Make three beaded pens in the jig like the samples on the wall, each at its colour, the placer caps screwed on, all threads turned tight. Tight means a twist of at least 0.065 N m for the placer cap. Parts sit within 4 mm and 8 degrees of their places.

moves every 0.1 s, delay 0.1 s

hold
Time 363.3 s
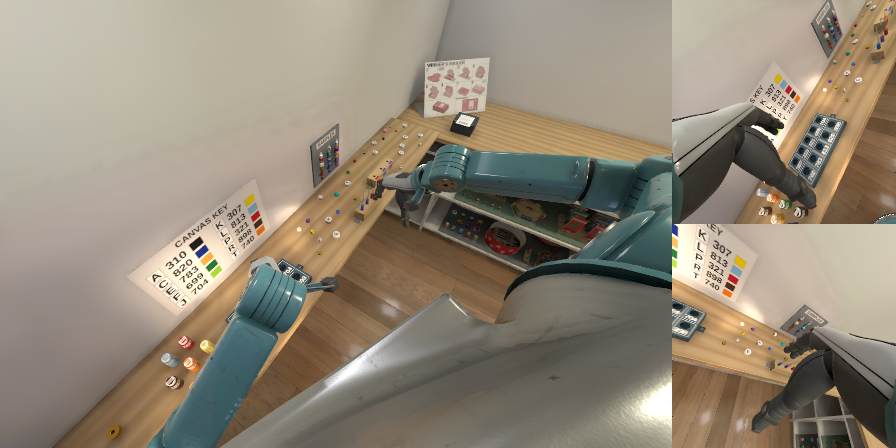C550 R540626369500600500446500584096t515488623i521606624m504606625e612557311 L473627309500600500554500416096t515512623i521394624m504394625e449607232 E468550

Le495498503
Le487496507
Le484494509
hold
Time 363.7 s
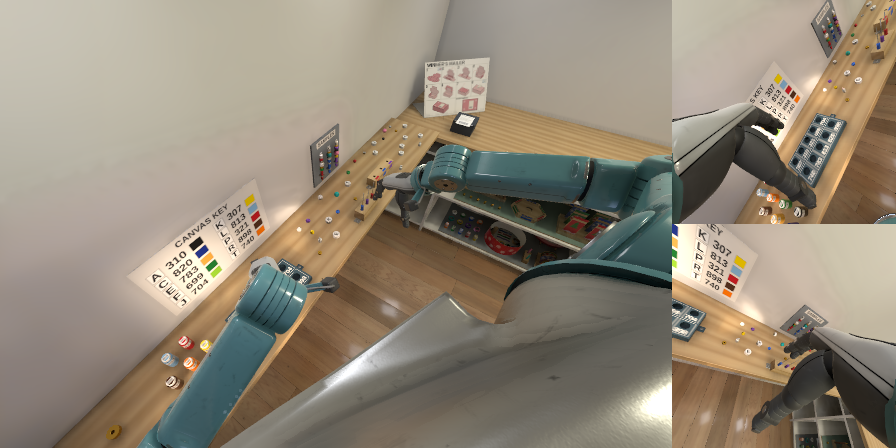C550 R540626369500600500446500584096t515488623i521606624m504606625e612557311 L473627309500600500554500416096t515512623i521394624m504394625e445605234 E468550

hold
hold
hold
B500497501
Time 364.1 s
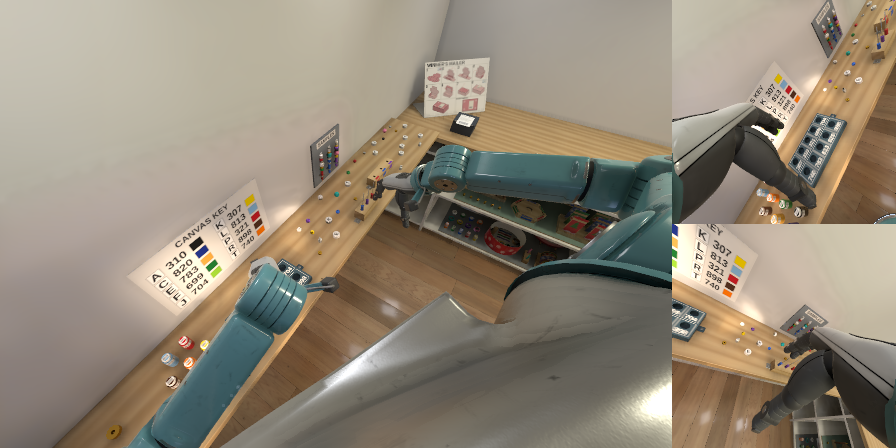C550 R540626369500600500446500584096t515488623i521606624m504606625e612557311 L473627309500600500554500416096t515512623i521394624m504394625e444605235 E468550

B501493502
B503488503
B504483504
B504479505
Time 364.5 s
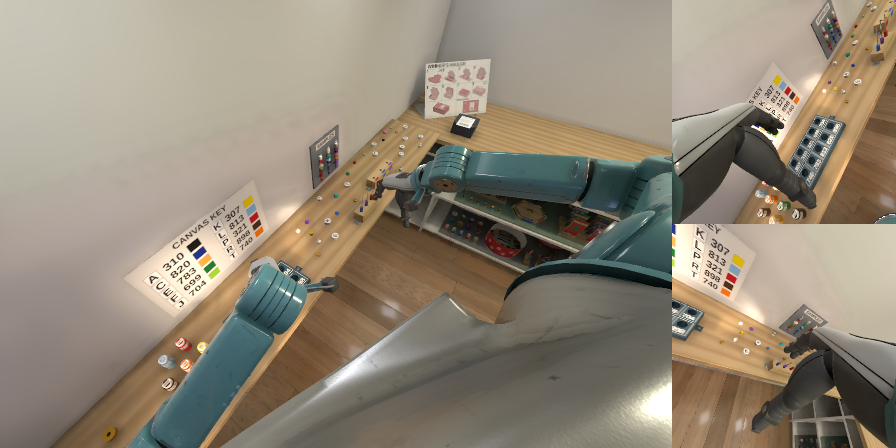C550 R540626369500600500446500584096t515488623i521606624m504606625e612557310 L473627309500600500554500416096t515512623i521394624m504394625e444605234 E468550

B504475506
B505470507
B506466508
B508462509
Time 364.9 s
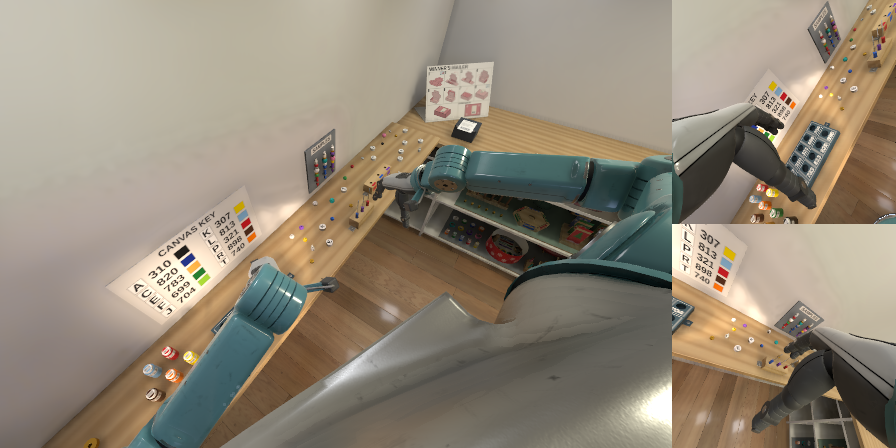C550 R540626369500600500446500584096t515488623i521606624m504606625e611557309 L473627309500600500554500416096t515512623i521394624m504394625e443605234 E468550

B509458510
B509455511
B509452512
B510448513
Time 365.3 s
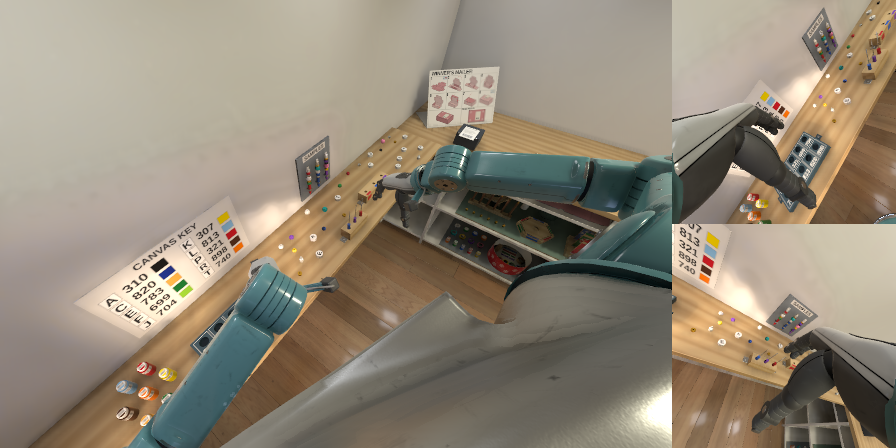C550 R540626369500600500446500584096t515488623i521606624m504606625e612557311 L473627309500600500554500416096t515512623i521394624m504394625e445605235 E468550

B511445513
B511442514
B512439515
B512437515
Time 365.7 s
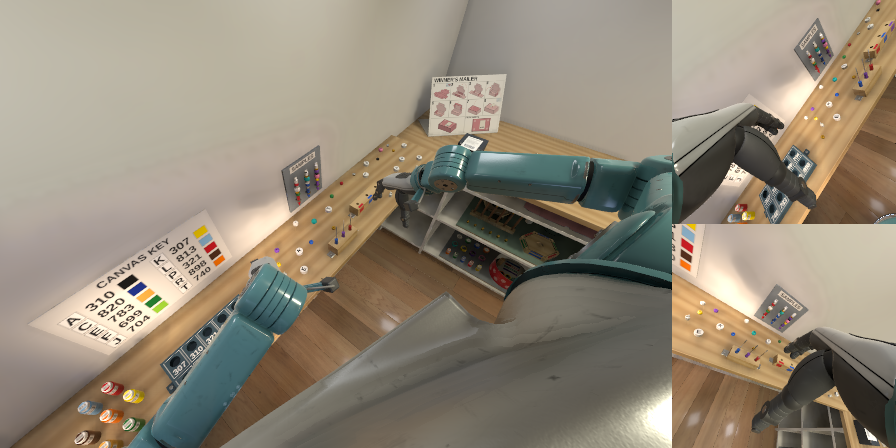C550 R540626369500600500446500584096t515488623i521606624m504606625e612557311 L473627309500600500554500416096t515512623i521394624m504394625e445605235 E468550

B513435515
B513434516
B514432517
B514431517
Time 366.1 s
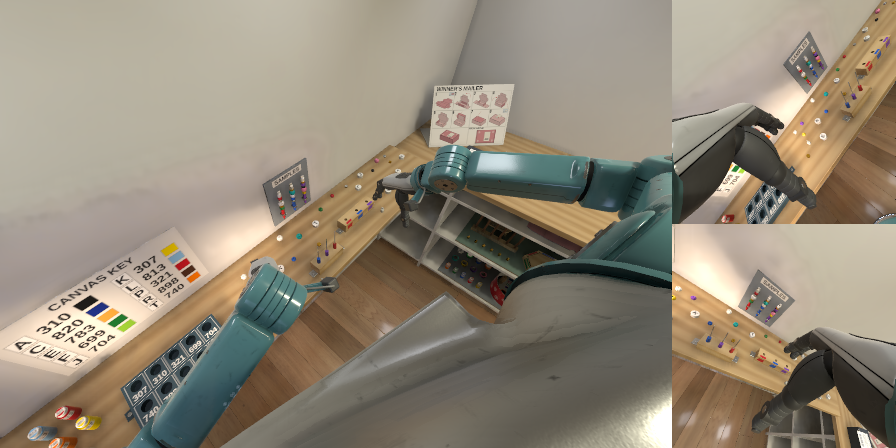C550 R540626369500600500446500584096t515488623i521606624m504606625e612557311 L473627309500600500554500416096t515512623i521394624m504394625e444605235 E468550

B514430517
B514429517
B514429517
B514429517
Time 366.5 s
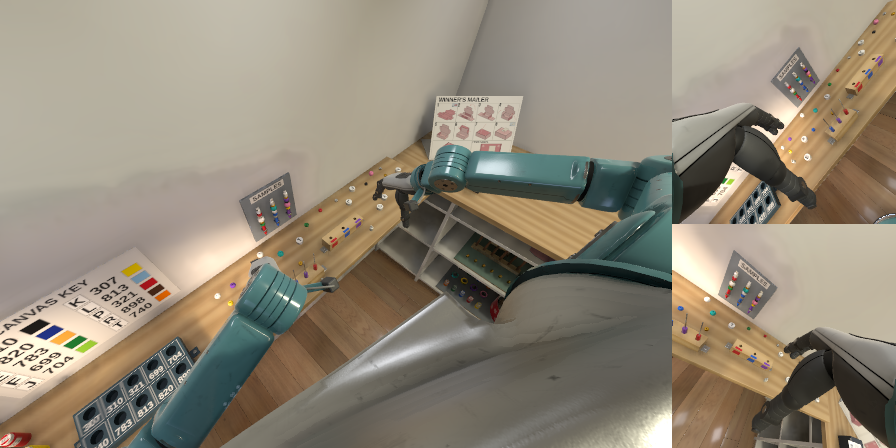C550 R540626369500600500446500584096t515488623i521606624m504606625e610557307 L473627309500600500554500416096t515512623i521394624m504394625e441605232 E468550

B514429517
B514430517
B514431517
B514432517
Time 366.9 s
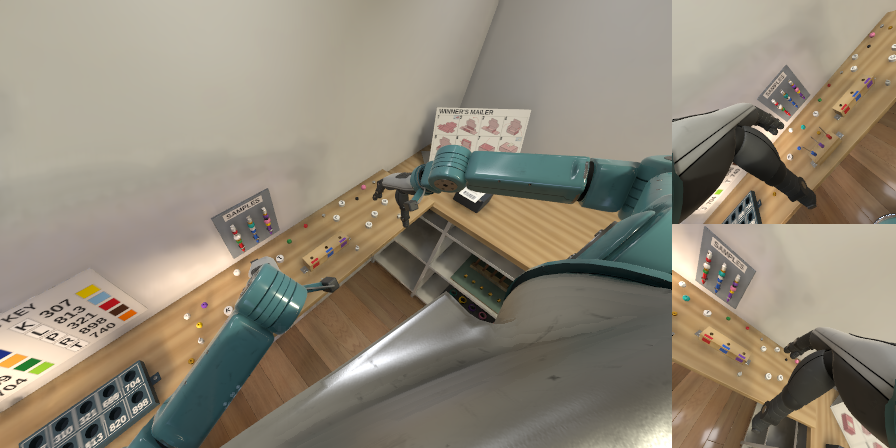C550 R540626369500600500446500584096t515488623i521606624m504606625e612557311 L473627309500600500554500416096t515512623i521394624m504394625e444605234 E468550

B513434516
B512436515
B512437515
B512439515
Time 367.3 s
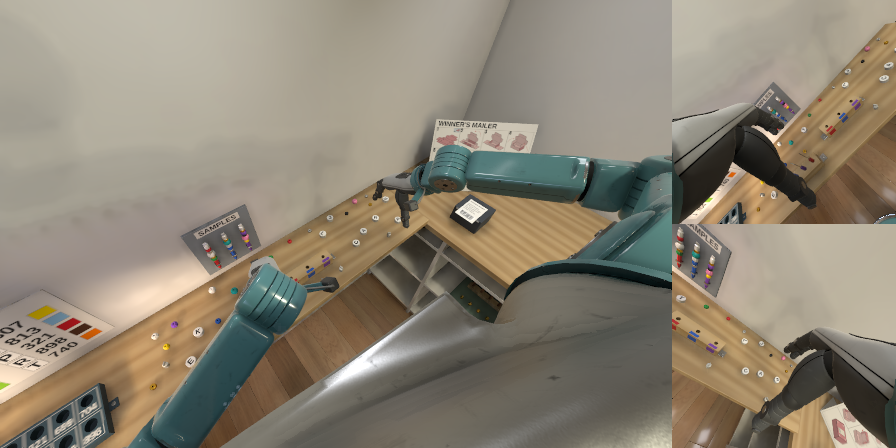C550 R540626369500600500446500584096t515488623i521606624m504606625e612557311 L473627309500600500554500416096t515512623i521394624m504394625e444605235 E468550

B512442514
B511446513
B510449513
B509452512
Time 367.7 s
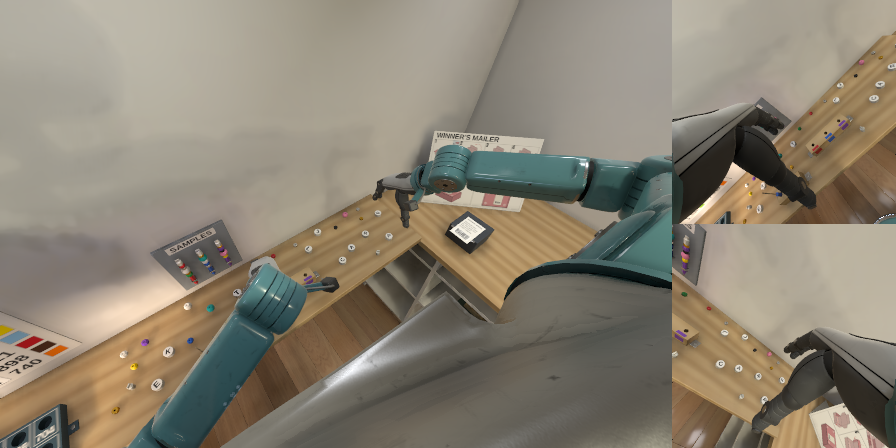C550 R540626368500600500446500584096t515488623i521606624m504606625e612557310 L473627309500600500554500416096t515512623i521394624m504394625e444605234 E468550

B509455511
B508458510
B507462509
B506467508
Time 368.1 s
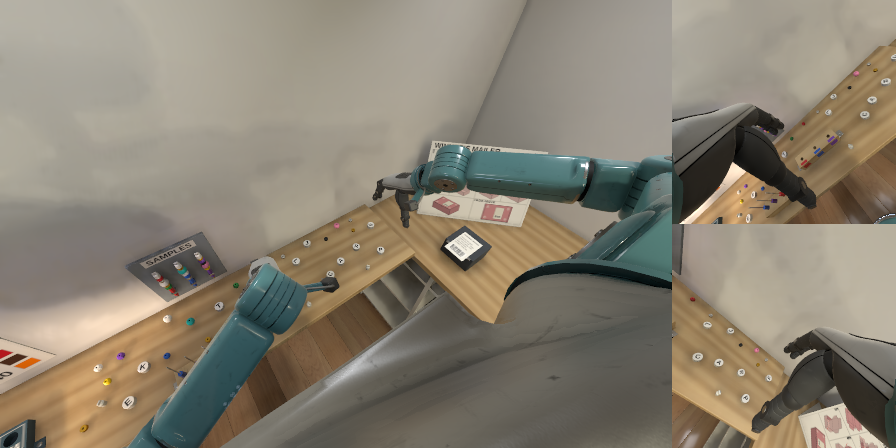C550 R540626368500600500446500584096t515488623i521606624m504606625e612557310 L473627309500600500554500416096t515512623i521394624m504394625e444605234 E468550

B506471507
B505475506
B504480505
B503484504
